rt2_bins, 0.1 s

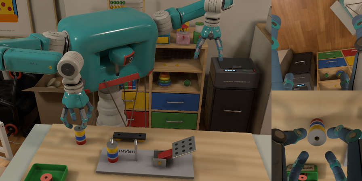R 413 -317 97, 0 -1 -100, 99 13 0, 45, tips 0 -29 123, 30 0 123, 0 29 123, -29 0 123. L 353 322 182, 0 0 -100, 0 -100 0, 126, tips 0 73 123, 73 0 123, 0 -73 123, -73 0 123. Camera 1215 -562 684, -75 44 -50, 52 86 -2

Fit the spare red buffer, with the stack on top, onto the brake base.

0 128 128 123 128 128 128 163 128 128 128 128 128 128 128 128 128 128 128 128 128 128 128 128 128 128 0 128 128 128 128 128 128 128 128 128 128 128 128
